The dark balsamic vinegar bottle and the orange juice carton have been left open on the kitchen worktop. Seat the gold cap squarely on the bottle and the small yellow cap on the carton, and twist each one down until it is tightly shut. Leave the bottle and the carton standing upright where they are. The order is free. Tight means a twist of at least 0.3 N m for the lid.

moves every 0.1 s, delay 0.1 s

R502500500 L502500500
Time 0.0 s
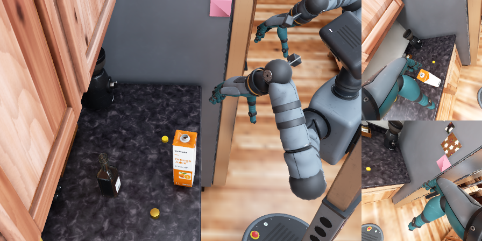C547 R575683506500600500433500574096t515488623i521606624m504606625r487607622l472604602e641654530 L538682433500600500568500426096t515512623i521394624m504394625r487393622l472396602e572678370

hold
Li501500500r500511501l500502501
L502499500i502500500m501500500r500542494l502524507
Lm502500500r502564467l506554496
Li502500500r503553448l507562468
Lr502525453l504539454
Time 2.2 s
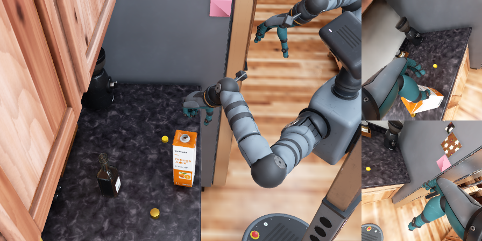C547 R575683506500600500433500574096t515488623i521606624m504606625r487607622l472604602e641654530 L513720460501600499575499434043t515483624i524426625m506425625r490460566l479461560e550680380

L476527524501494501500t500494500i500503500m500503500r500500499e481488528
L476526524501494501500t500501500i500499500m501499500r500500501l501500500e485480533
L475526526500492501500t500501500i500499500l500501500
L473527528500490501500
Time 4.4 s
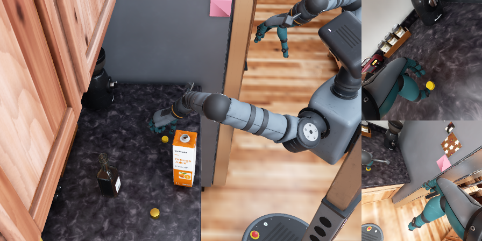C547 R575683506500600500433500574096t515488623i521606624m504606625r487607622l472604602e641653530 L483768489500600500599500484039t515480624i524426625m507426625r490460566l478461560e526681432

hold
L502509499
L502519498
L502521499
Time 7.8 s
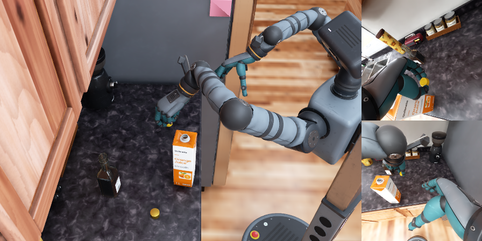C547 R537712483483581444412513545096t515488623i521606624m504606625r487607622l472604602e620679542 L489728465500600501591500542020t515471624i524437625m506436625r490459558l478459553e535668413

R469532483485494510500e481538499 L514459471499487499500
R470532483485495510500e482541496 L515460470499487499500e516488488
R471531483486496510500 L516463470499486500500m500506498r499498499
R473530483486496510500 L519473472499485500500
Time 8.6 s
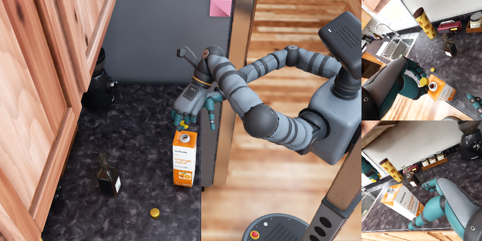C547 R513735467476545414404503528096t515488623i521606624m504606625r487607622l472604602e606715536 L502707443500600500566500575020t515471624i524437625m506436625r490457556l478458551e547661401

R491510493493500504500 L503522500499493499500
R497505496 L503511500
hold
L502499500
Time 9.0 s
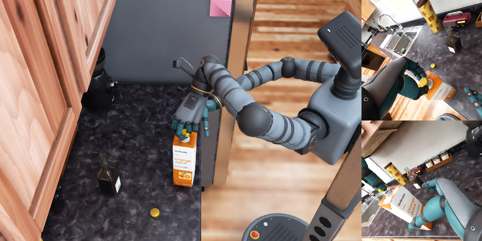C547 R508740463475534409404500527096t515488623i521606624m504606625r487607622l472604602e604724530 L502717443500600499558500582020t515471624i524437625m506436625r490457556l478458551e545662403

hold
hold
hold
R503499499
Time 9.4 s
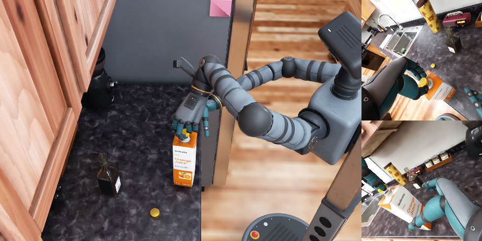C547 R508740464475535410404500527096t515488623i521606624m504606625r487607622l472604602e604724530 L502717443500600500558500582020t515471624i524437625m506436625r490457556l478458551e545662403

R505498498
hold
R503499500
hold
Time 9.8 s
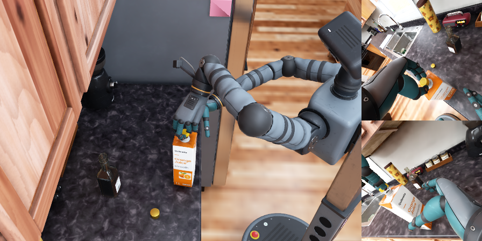C547 R508739463475535410404500527096t515488623i521606624m504606625r487607622l472604602e604723531 L502717443500600500558500582020t515471624i524437625m506436625r490457556l478458551e545662403

hold
R499495487t500504501i500496501m500496500r500496500l500497502
R495491474m500495500r500495500 Lt499490498
R493489467i500495501m500495500r500495500l500497502
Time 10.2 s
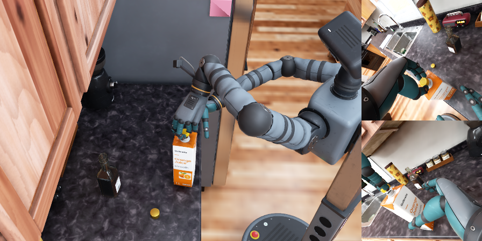C547 R507738460475534410404500527096t515490624i521603625m504604625r488604622l472603603e603723530 L502717444500600500558500582020t515471624i524437625m506436625r490457556l478458551e545662403

R494487466t500506500i500494500m500495500r500495500l500496502
R496489473t500506500m500495500r500495500
R498492483t500506500i500496500m500495500r500495500l500497502
R500495490t500506500i500495500m500495500r500495500
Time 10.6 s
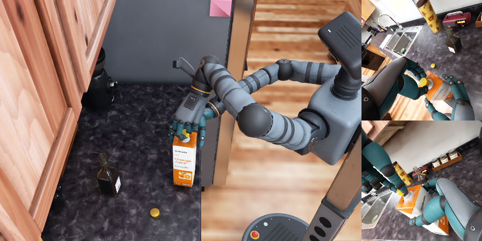C547 R504734448475535410404500527087t515496624i521597625m504599625r488599622l472599605e597719521 L502717443500600500558500582020t514472624i524437625m506436625r490457556l478458551e545662403

R502497494t500506500i500495500m500495500r500495500l500498501 Lt501489497
R502498497t500506500i500495500m500495500r500495500l501495502
Rt500506500i500495500m500495500r500495500l500495502
Rt500506500i500495500m500495500r500495500
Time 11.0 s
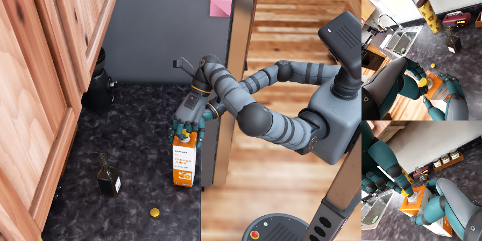C547 R503733445475534410404500527073t515504624i521591625m504592625r488592622l473594608e595719518 L502717443500600500558500582020t514472624i524437625m506436625r490457556l478458551e545662403

Rt500506500i500495500m500495500r500495500l500495501
Rt499500500i500495500m500495500r500495500l500495500
Rt500499500i500495500m500495500r500495500l500497500
Rt500501500i500499500m499500500r499500500l499500499
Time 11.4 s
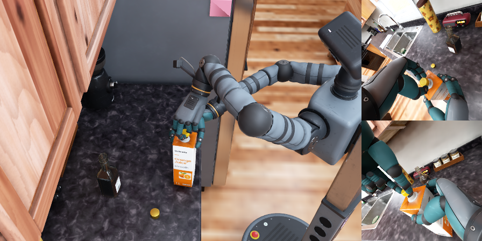C547 R503733445475535410404500527066t515505624i521586625m504587625r488587622l473584611e595719518 L502717443500600500558500582020t514472624i524437625m506436625r490457556l478458551e545662403

Rt501517500i500495500m500498500r500499500l499500498
Rt502532496i500488499m500495499r500498500 L502500499
Rt502541492i500481498m501490499r501495500 L502502498
Ri499480498m500490498 L501505498
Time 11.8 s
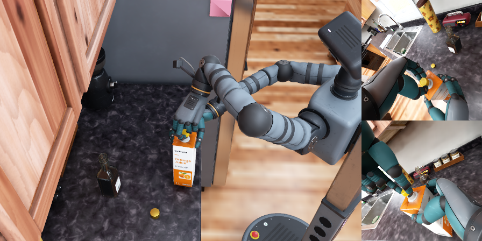C547 R503733445475535410404500527062t515509624i521585625m504586625r487587622l473582609e595719518 L502717443500600500558500582020t514472624i524437625m506436625r490457556l478458551e545662403

Rt502539491i499478497m500487498r500494500l500499500 L501506499t502489498
L501505500
L502504500
L502504500
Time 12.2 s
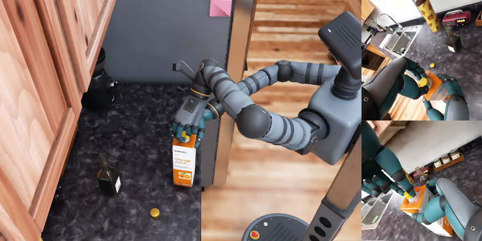C547 R503733445475535410404500527061t516510624i521585625m504586625r487587622l473582609e595719518 L502720443500600500558500582020t515472625i524437625m506436625r490457556l478458551e544663403

L502503500
L502502500t500490497m500504498
Lt500491498i499504499
Lt500490497
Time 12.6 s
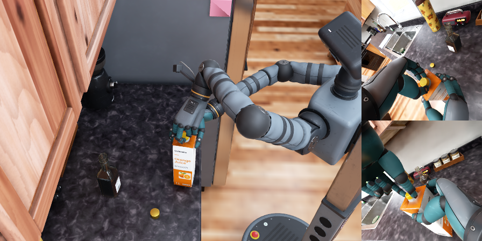C547 R503733445475535410404500527061t515510624i521585625m504586625r487587622l473582609e595719518 L502721443500600500558500582020t515472625i524437625m506437625r490457556l478458551e544663403

Lt500489497i499505499m500505499
Lt500488497
L501501499501507500500t501485496i499507498m500507498
L501501499501519500500
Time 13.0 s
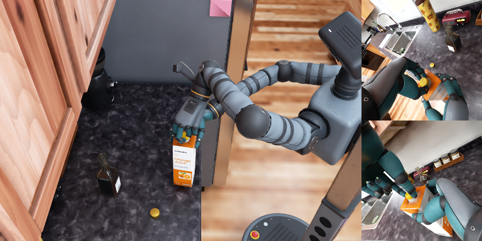C547 R503733445475534410404500527061t516510625i521585625m504586625r487587622l473582609e595719518 L502721443500600500559500581020t515472624i523437625m506437625r490457556l478458551e544663403

L502501499500530500500t501484496i499507498
L502501500500539500500
L502501500500542500500
L502501500500540501500t499484495e505538467
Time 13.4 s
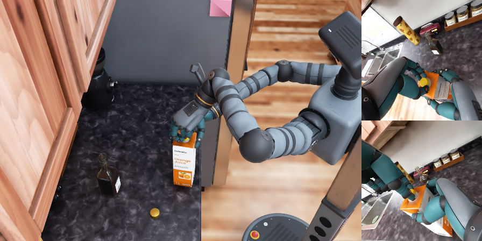C547 R503733445475535410404500527061t516510625i521585625m504586625r487587622l473582609e595719518 L502721443501600500586499551020t516472625i523438625m506437625r490457556l478458551e545671391

L502501501499538501500e515521473
L503500501499539500500e520514476
Rt501538491 L503500500500541500500
L502500500500544500500
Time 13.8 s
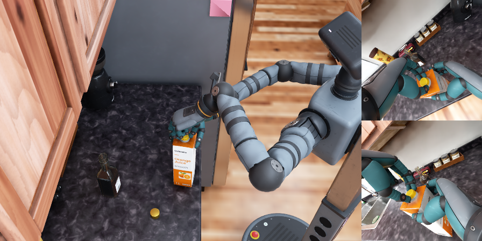C547 R503733445475535410404500527061t516510625i521585625m504586625r487586622l473582609e595719518 L502721443501600500599499485019t516471624i524437625m506437625r490457556l478458551e551682378

L502500500500545500500
L502500500500545501500
L502500500500547501500
L501500499500548501500
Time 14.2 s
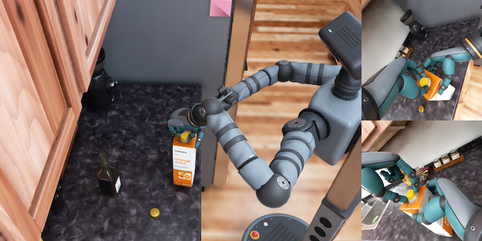C547 R503733445475535410404500527061t515509624i521585625m504586625r487586622l473582609e595719518 L503721443500600500567500426019t515471624i524437625m506437625r490457556l478458551e555690372

L501500499500549501500t498485496
L502500499500550501500
L502500500500551500500
L502500500499549500500
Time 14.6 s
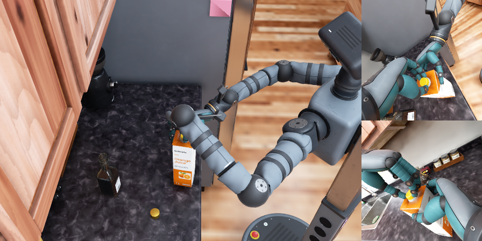C547 R503733445475535410404500527061t515509624i521585625m504586625r487586622l473582609e595719518 L503721443500600500507500400019t514471624i524437625m506436625r490457556l478458551e545699378

L502500499500536501500
L502500499500520501500
Rt500539491m501488498 L502500499499511501500
L502499499499508500500
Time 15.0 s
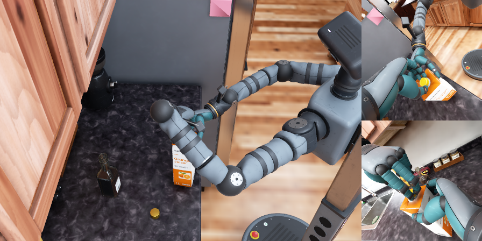C547 R503733445475535410404500527061t516509624i521585625m504585625r487586622l473582609e595719518 L503721443500600501452501412019t513471624i524438625m506436625r490457556l478458551e533706390

L502499500499508500500t501485496
L502500501500509501500e493500509
Re498498498 L502500501500509500500e497494505
Re499500498 L502500500499509500500e498490504
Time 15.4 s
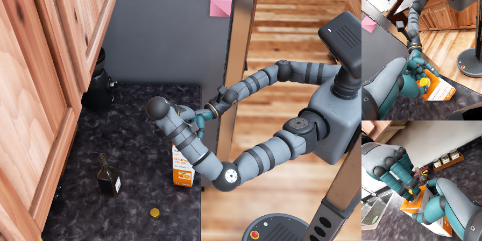C547 R503733445475535410404500527061t515509625i521585625m504585625r487586622l473582609e595718518 L503721443500600500442500419019t514471624i524438625m506436625r490457556l478458551e530707394

Re498501497 L502499499500509500500e498489504
Re499500498 L501500500500509500500t501489497i499505498m501506497e499488503
L502500500500508501500t501490498m501506498e500488503
L502499500500509501500e500487504
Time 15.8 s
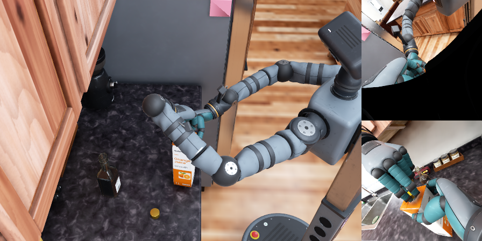C547 R503733445475535410404500527061t515509625i521585625m504585625r487586622l473582609e595719518 L502721443500600500430500429020t514472624i524438625m506436625r490457556l478458551e530702395

L502499500500510500500m500505498e500485505
L502499500500510500500e499483506
L502500499500511500500e500483506
L502500499499511500500e500482508
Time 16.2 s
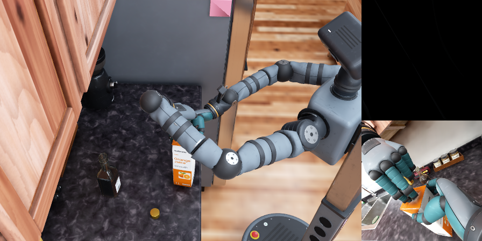C547 R503733445475535410404500527061t515509625i521585625m504586625r487586622l473582609e595719518 L502721443500600501420500440020t515472625i524438625m507436625r490457556l478458551e530696396

L502499499499510500500e500482509
L502499499500506500500
hold
Lt500488497m500506498
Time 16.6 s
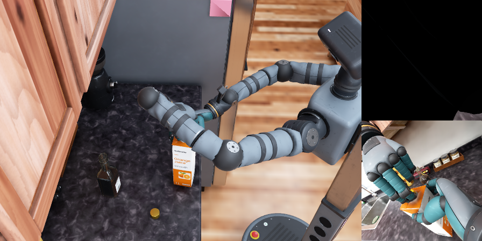C547 R503733445475535410404500527061t515509625i521585625m504586625r487586622l473582609e595719518 L502721443500600500413500450020t515472625i524437625m507436625r490457556l478458551e530690398

hold
Lt500490497i499504499m500505498
L502500500t500496499i500502499m500502499
Rt499538491r501494499 Lt500501500i500499500m500499500
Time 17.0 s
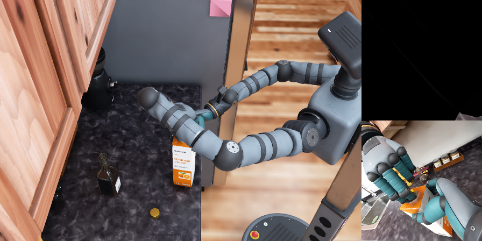C547 R503733445475535410404500527061t515509625i521585625m504585625r487586622l473582609e595719518 L502721443500600500413500450020t515472625i524437625m507435625r490457556l478458551e530690398

L502501500t500502500i500499500m500499500
L502503500500499500500t500502500i500498500m500498500
L502502500500490500500t500503500i500498500m500498500e501510494
L502501500500478500500t500505500i500495500m500495500r500501501l500500501
L502500499500466500500t500506500i500492500m500493500r500502504l500501504
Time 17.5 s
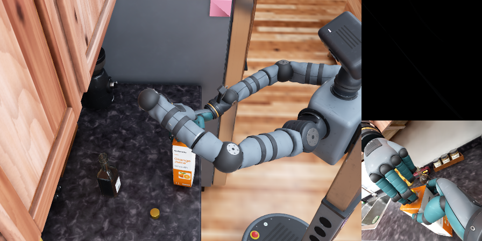C547 R503733445475534410404500527061t515509624i521585625m504585625r488586621l473582609e595719518 L502722443500600500417500444025t515474625i524435625m507433625r490457556l478458551e530692397

L503499500500458500500i500494500m500495500r500501503l500501503
L503499501500455500500t500502500r500501506l501502505
L502499501500455500500l501500503
L502499500500455500500r500500503l500500503
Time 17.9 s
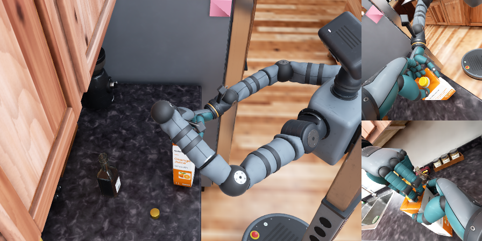C547 R503733445475535410404500527061t515509624i521584625m504585625r488586621l473582609e595719518 L503722443500600500463500407037t514480625i524428625m507427625r490459560l478460555e535704387

L502499500500455500500r500500502l500500502
L502499501500454500500r500500502
L502499501500454500500r500500502
L502499501500455500500r500500502l501500501
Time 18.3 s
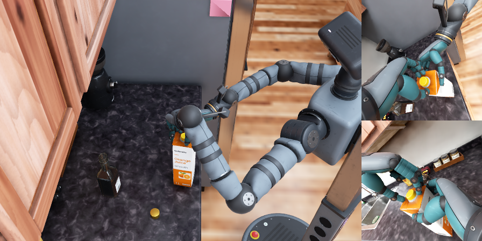C547 R503733445475534410404500527061t515509624i521584625m504585625r488586621l473582609e595719518 L502722443500600500532500405037t514480625i524428625m507427625r490459564l478460558e541715382

L502500500500456500500
L501500500500462500500r500501501
L501499501501470500500l500501501
L502499501501482500500
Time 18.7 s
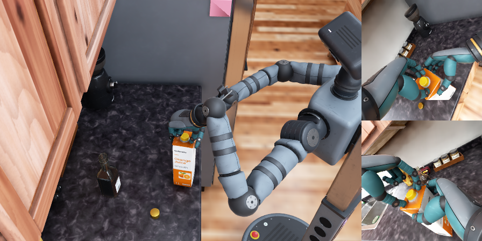C547 R503733445475534410404500527061t515509624i521584625m504585625r488586621l473582609e595719518 L502722443499600500583500444037t514480625i524428625m507427625r490459566l479460559e542715381

L502499500
hold
hold
hold
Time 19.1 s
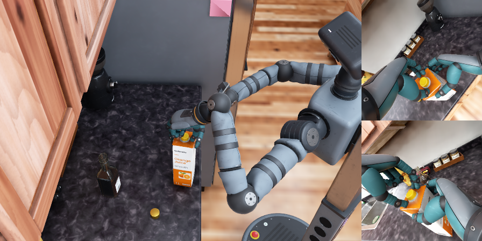C547 R503733445475534410404500527061t515509624i521584625m504585625r488586621l473582609e595719518 L502722443499600500591501458037t514480625i524428625m507427625r490460566l478461560e541713381

hold
Lt501494500i500504500m500505500
L501500501
Lt500494500
Lt500495500i500504500m500505500
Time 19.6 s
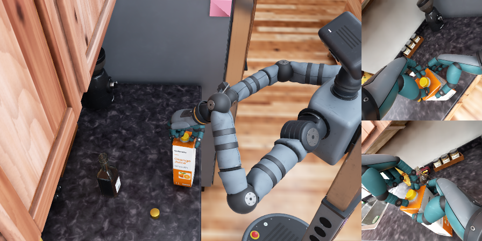C547 R503733445475534410404500527061t515509624i521584625m504585625r488586621l473582609e595719518 L502722443500600500591501458030t515476625i524430625m507430625r490460566l478461560e541713381

Lt500500499m500505500
Li500504500m500505500
Li500504500m500505500
Li500504500m499500500
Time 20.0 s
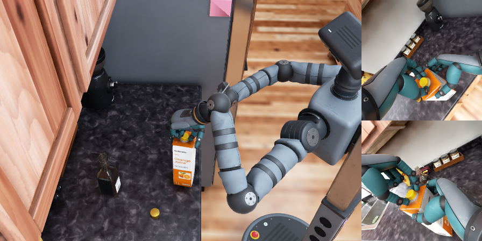C547 R503733445475534410404500527061t515509624i521584625m504585625r488586621l473582609e595719518 L502722443500600500591500458025t515474625i524434625m507435625r490460566l478461560e541713381

Lt500501501i500504501
L502499500500502500500i500504500
L502499500500511500500t501494499i499502499m500504499
L502500500500522500500t502480494i498508496m500510496r500500498l501499498
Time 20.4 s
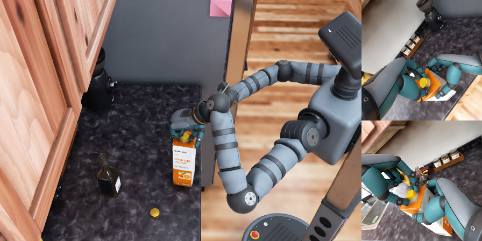C547 R503733445475534410404500527061t515509624i521584625m504585625r488586621l473582609e595719518 L502722443500600500590501457024t515476624i524438626m506436625r490460566l478461560e541713381

Rt501539491 L503500500500532500500t502474492i498511496m500513495r500500497e503509499
L502499500500539500500t502473490i498514495m499513494l501499497
L502498501500543500500t502472490i498515495m499514494r500500497l501500497
L503498501500542500500t502469487i497517493m499515493r500500497
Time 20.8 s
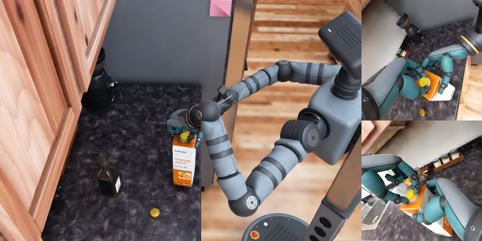C547 R503733445475535410404500527061t515509624i521584625m504585625r488586621l473582609e595718518 L502722443500600500567500426019t516472624i524438625m506438625r490460564l479460558e542716381

L503498501500536501500t502465485i497518493m500516492l500500498
L502498500500527501500t503463483i497519492m500517491r500500497l500500498
L502498500500515500500t502466485i498518492m500515492l500500498
L502498500500505500500t500473489i498515494m501512494r500499497l500499498
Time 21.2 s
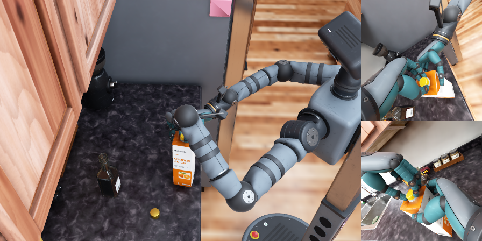C547 R503733445475534410404500527061t515509624i521584625m504585625r488586621l473582609e595719518 L502722444500600500516500401018t516472624i523439625m505439624r490460561l479460555e540712382

Lt499469487i497517493m501513493l500499498
Lt500466485i496517493m501516492r500499498l500499498
L503498500500501501500t500464483i496519492r500499498
L503498500500508501500l500499499
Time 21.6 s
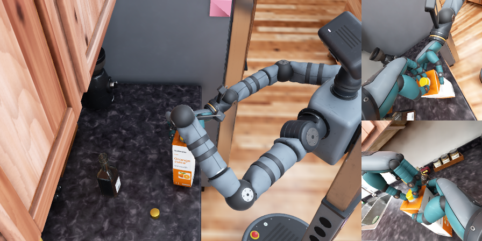C547 R503733445475535410404500527061t515509624i521584625m504585625r488586621l473582609e595719518 L502722443500600500507500400017t518472624i524439625m506440624r490459558l478459552e539711382

L503498500500515500500r500499499
L503498500500518500500t499464483r500498499
L503498500500518500500
L503498500500512500500
